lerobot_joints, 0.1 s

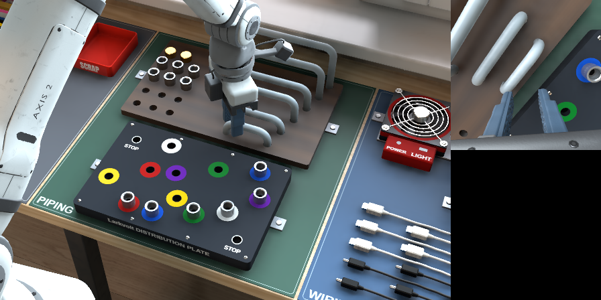R joints 19 44 101 0 35 35, 579 -179 57, 0 0 -100, -81 -59 0, 30. Torso joints 495. Camera -251 -409 939, 64 19 -74, 27 -96 -1
{"j1.pos": 18.9, "j2.pos": 44.3, "j3.pos": 100.8, "j4.pos": -0.4, "j5.pos": 34.9, "j6.pos": 35.4, "grip.pos": 27, "t1.pos": 495.4}

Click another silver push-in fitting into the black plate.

{"j1.pos": 14.4, "j2.pos": 46.7, "j3.pos": 96.2, "j4.pos": -0.1, "j5.pos": 37.0, "j6.pos": 39.6, "grip.pos": 27, "t1.pos": 495.4}
